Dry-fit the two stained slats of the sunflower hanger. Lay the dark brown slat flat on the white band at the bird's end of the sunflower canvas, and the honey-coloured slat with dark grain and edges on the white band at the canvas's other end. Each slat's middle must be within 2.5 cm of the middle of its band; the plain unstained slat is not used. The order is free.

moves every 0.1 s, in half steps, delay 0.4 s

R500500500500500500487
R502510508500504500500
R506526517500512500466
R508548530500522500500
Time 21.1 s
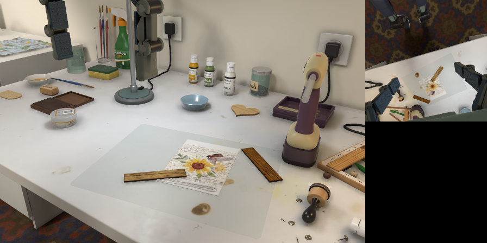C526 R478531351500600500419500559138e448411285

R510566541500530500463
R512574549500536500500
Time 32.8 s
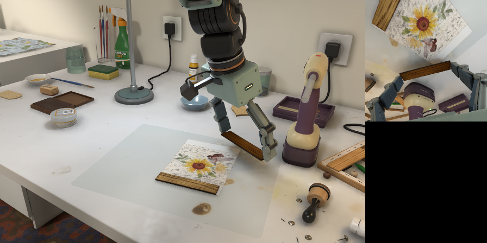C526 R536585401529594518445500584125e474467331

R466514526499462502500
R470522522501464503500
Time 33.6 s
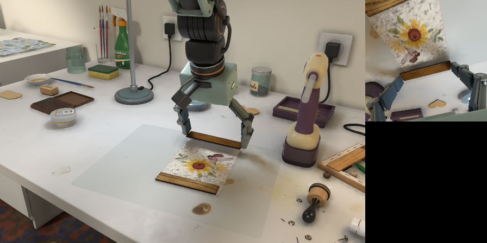C526 R523589412514594531409500543125e482470327

hold
hold
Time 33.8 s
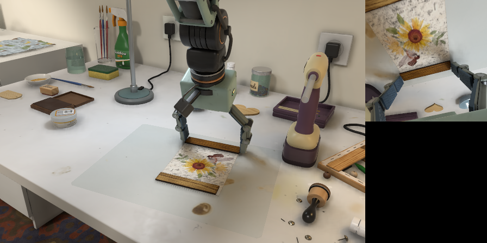C526 R522592412513594531408500538125e483472327

hold
R501478498
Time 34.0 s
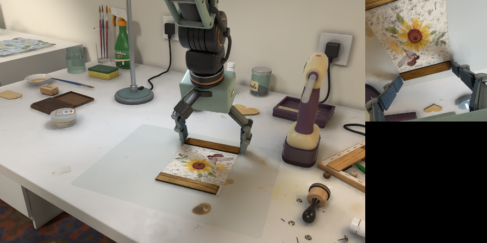C526 R522593412513594532407500538131e483472327

R498454496
R488430481
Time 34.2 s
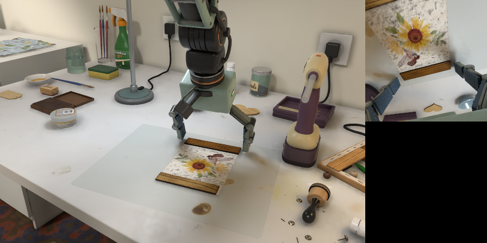C526 R522592412513594532407500538138e483472327

R477424461
R468426444
R464440436
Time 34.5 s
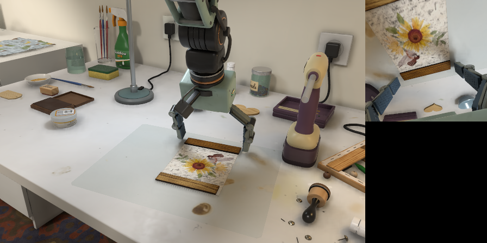C526 R522591412513594532407500538138e483471327

R469458446
R479474462
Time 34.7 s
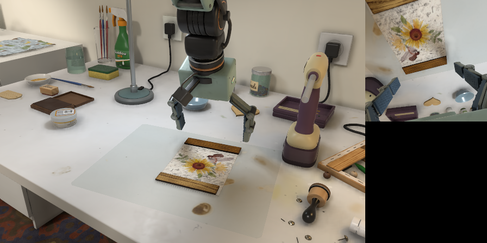C526 R521584411513594532407500538138e482464325

R489488479
hold
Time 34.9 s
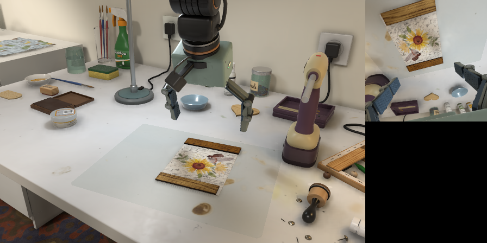C526 R518575405514594533407500538138e480453321

hold
hold
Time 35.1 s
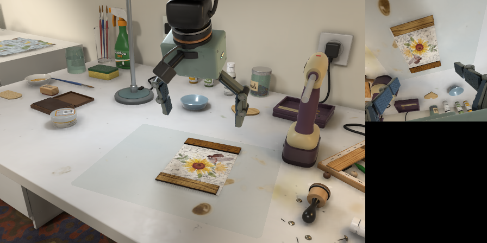C526 R514570399514593533407500538138e478445317

hold
hold
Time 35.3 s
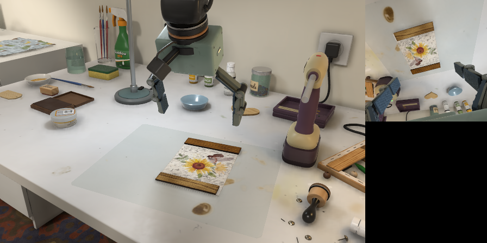C526 R513569396514594532408500538138e477443315

hold
hold
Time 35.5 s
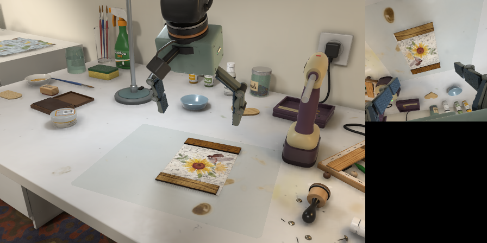C526 R512569396513594532407500538138e477443315

hold
hold
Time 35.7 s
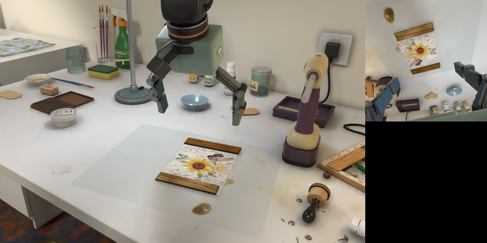C526 R512569396513594532407500538138e477443315

hold
hold
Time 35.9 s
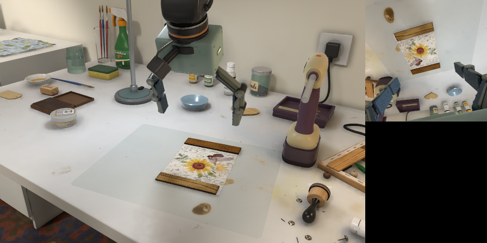C526 R512569396513594532407500538138e477443315

hold
hold
